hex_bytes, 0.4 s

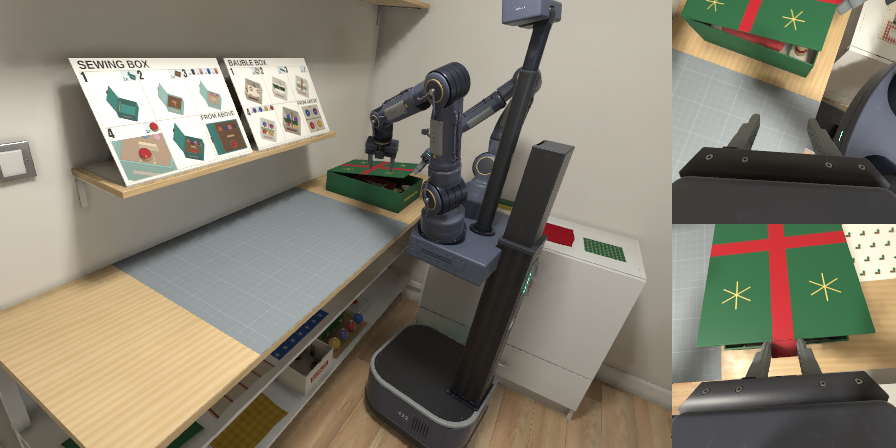R 410 512 1625, -41 87 26, 54 0 84, 36. L 211 440 1391, 14 90 41, 95 -2 -30, 68. Base. Camera 684, 4 45 89, 100 -9 0

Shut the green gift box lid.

7378079247FD7907F9FDE800800800800800800618800800800
